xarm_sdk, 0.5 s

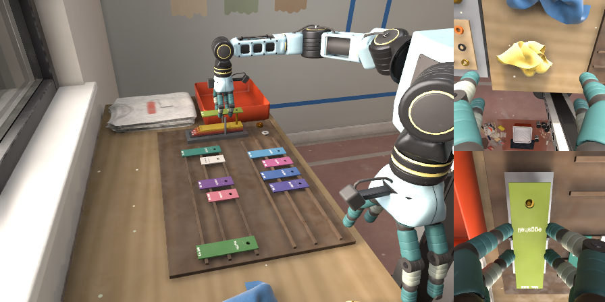R 452 -555 911, 0 0 -100, 3 100 0, 35, tips 19 -25 131, 19 26 131, -19 26 131, -19 -25 131. L 418 259 1072, 0 0 -100, 0 -100 0, 112, tips 19 66 131, 19 -66 131, -19 -66 131, -19 66 131. Base. Camera 704 509 1434, -20 -82 -54, -97 25 -1
right.set_servo_cartesian([452.2, -555.0, 911.0, -180.0, 0.0, 178.5])
right.set_gripper_position(266)
right.move_thumb(18.5, -25.1, 130.7)
right.move_index(18.6, 26.0, 130.9)
right.move_middle(-18.6, 25.7, 131.1)
right.move_ring(-18.6, -25.5, 130.7)
left.set_servo_cartesian([418.3, 258.7, 1071.6, -180.0, 0.1, 0.0])
left.set_gripper_position(850)
left.move_thumb(18.6, 66.1, 131.0)
left.move_index(18.6, -66.1, 131.0)
left.move_middle(-18.6, -66.1, 131.0)
left.move_ring(-18.6, 66.1, 131.0)
base.move(0.0, 0.0, 0.0)

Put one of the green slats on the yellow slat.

right.set_servo_cartesian([452.6, -555.2, 866.2, -179.9, 0.0, 178.5])
right.set_gripper_position(152)
right.move_thumb(18.5, -16.9, 128.3)
right.move_index(18.6, 13.1, 127.3)
right.move_middle(-18.6, 12.7, 127.4)
right.move_ring(-18.6, -13.4, 127.2)
left.set_servo_cartesian([418.1, 258.7, 1071.6, -180.0, 0.1, 0.0])
base.move(0.1, 0.1, 0.0)
